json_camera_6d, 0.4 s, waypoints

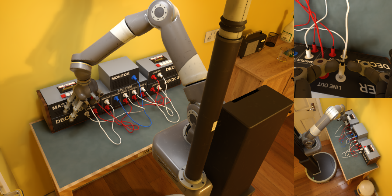R -291 37 1286, -6 64 76, -79 44 -43, 17, tips 0 -21 157, 30 109 169, 0 19 160, -30 111 168. Camera 996, 4 -78 -63
{"arm": {"position": [-0.291, 0.037, 1.286], "rotation": [0.610, 0.628, -0.483, -0.790, 0.435, -0.432], "gripper": 0.017, "thumb": [0.000, -0.021, 0.157], "index": [0.030, 0.109, 0.169], "middle": [0.000, 0.019, 0.160], "ring": [-0.030, 0.111, 0.168]}}

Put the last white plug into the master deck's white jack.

{"arm": {"position": [-0.286, 0.042, 1.280], "rotation": [0.610, 0.632, -0.478, -0.790, 0.437, -0.430], "gripper": 0.019, "thumb": [0.000, -0.022, 0.157], "index": [0.030, 0.123, 0.158], "middle": [0.000, 0.020, 0.160], "ring": [-0.030, 0.124, 0.157]}}
